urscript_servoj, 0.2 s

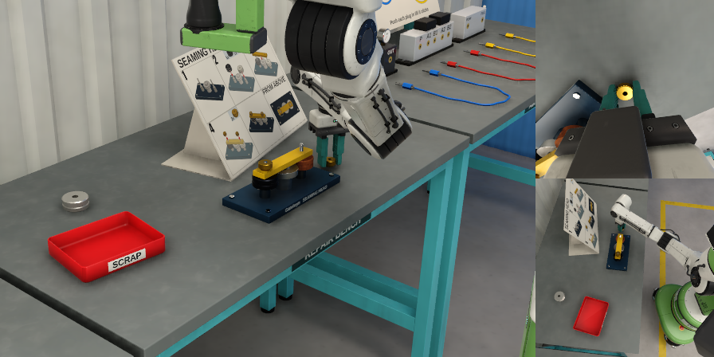R joints -78 -46 118 72 40 -96 3, 475 -578 21, 0 0 -100, -75 -67 0, 29. Torso joints 483. Base. Camera 28 1107 797, 30 -85 -43, -94 -34 1
servoj([-1.3573, -0.8077, 2.0600, 1.2488, 0.6962, -1.6701, 0.0573])
rq_move(177)
set_torso([0.483])
set_base([0.000, 0.000, 0.0000])

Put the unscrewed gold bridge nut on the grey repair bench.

servoj([-1.3592, -0.8069, 2.0570, 1.2398, 0.6960, -1.6610, 0.0555])
rq_move(136)
